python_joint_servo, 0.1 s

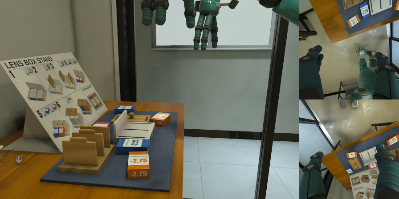R joints 152 45 -88 77 122 -99 -24, 502 -18 1049, 1 0 -100, 0 100 0, 126, tips 0 -75 146, 12 74 147, -12 74 147. L joints 164 90 -98 91 -61 115 -52, 450 340 1104, 1 0 -100, 0 -100 0, 126, tips 0 75 145, 12 -74 147, -12 -74 147. Torso joints 328. Base. Camera 262 733 1070, 51 -82 -25, -85 -52 -1
right.servo_j([2.660, 0.787, -1.529, 1.344, 2.131, -1.733, -0.426])
right.gripper.move(0.126)
right.move_thumb(0.000, -0.075, 0.146)
right.move_index(0.012, 0.074, 0.147)
right.move_middle(-0.012, 0.074, 0.147)
left.servo_j([2.866, 1.564, -1.713, 1.588, -1.059, 2.010, -0.909])
left.gripper.move(0.126)
left.move_thumb(0.000, 0.075, 0.145)
left.move_index(0.012, -0.074, 0.147)
left.move_middle(-0.012, -0.074, 0.147)
torso.move(0.328)
base.move(0.000, 0.000, 0.000)

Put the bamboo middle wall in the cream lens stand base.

right.servo_j([2.658, 0.784, -1.530, 1.337, 2.130, -1.733, -0.431])
left.servo_j([2.863, 1.561, -1.715, 1.582, -1.060, 2.008, -0.912])
base.move(0.035, -0.005, 0.071)
